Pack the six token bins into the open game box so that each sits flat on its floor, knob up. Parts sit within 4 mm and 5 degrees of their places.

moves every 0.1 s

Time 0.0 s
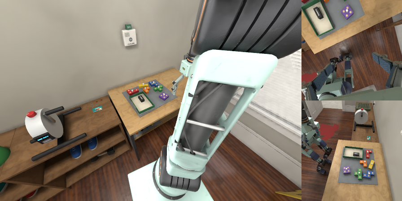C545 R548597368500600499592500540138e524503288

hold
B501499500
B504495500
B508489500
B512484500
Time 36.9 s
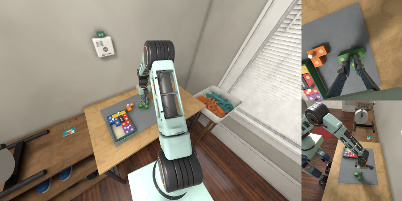C545 R484660405500600500585500552014e505535341

R500479500
R498468498500498500500
R494464493500495500500
R485469483500488500500
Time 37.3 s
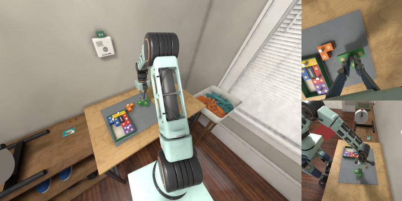C545 R483647403500600501582500557014e506529336

R476480472500480500500
R470491464500474500500
R467497460500472500500
R466500459499471500500
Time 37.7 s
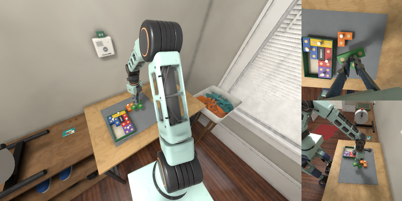C545 R469643387500600501554499584014e505521327

R465500458499471500500
R466500459500471500500
R466499459500471500500
R466499459499471500500
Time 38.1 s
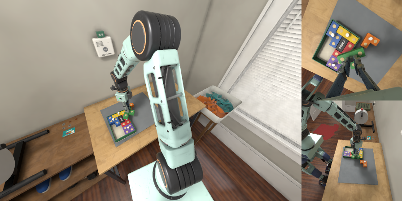C545 R455643369500600501512499599014e501517320

R466500459499471500500
R466500458500471500500
R467501460500473500500
R470507464499475501500
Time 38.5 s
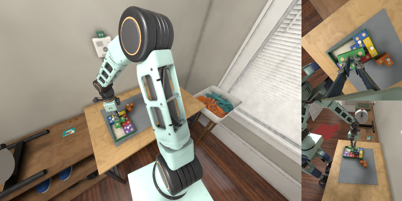C545 R440644351500600501469499595014e497516316

R476514472499480501500
R485517482499487500500
R494516493500495500500
R499509498
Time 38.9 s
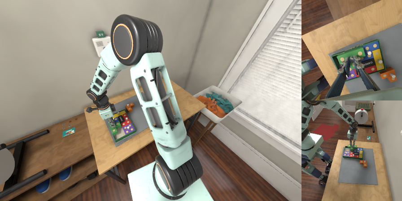C545 R435651344500600500453500588014e492519318

hold
R500499500
R500500500500500500500
R500500501
R500501503
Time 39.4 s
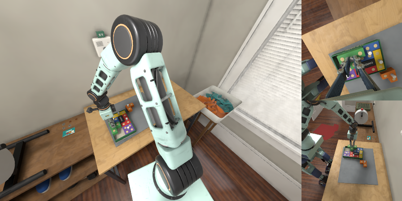C545 R435651344500600500454500589014e492519318

R500502504500499500500
R501503503
R501503501
R500505500
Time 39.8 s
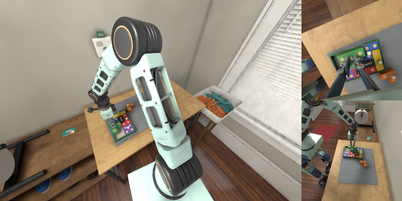C545 R435652345500600500453500588014e491520319

R500507500
R500511500
R500513499
R500512499
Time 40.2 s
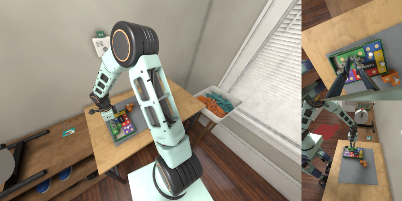C545 R435656345500600500453500588014e489522321

R500510500
R500507500
R500504500
R500502500
